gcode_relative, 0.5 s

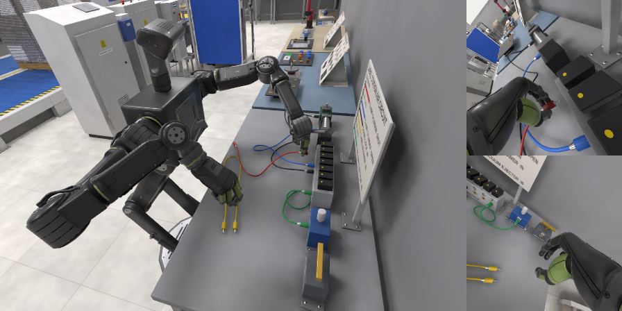R 348 -310 246, 0 0 -100, 100 -7 0, 24, tips 16 27 124, 24 66 125, 6 66 125, -10 40 66, -21 39 59. L 527 195 57, 0 0 -100, 0 -100 0, 10, tips 15 -33 124, 24 -58 126, 7 -59 125, -10 -43 56, -22 -42 51. Base. Camera 542 -733 749, -28 74 -61, 95 30 -8

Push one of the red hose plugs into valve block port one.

T1 G91 G1 X0.3 Y-0.2 Z-0.2 A0.0 B0.0 C0.0 S24.4
T2 G91 G1 X16.5 Y-1.0 Z2.1 A0.1 B1.9 C4.7 S0.0
